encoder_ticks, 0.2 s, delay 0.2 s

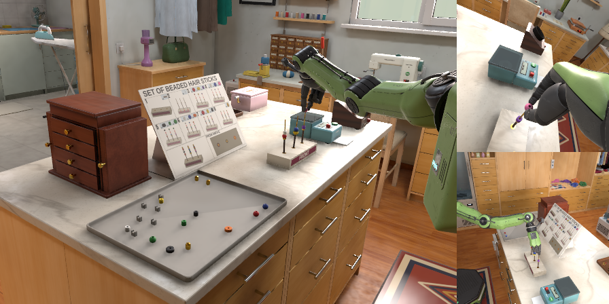R joints 54 63 39 -88 75, 374 -801 180, 14 -10 -98, -54 -84 0, 3, tips 15 34 125, 15 60 126, 7 44 68, -10 41 60. Torso joints 711. Base. Camera 334 673 551, 20 -91 -36, -97 -23 4
2658,2766,2486,1049,2902,3,15,34,125,15,60,126,7,44,68,-10,41,60,711,0,0,2048

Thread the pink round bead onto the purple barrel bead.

2655,2764,2483,1050,2907,0,17,38,124,16,56,125,7,44,68,-10,41,60,711,0,0,2048
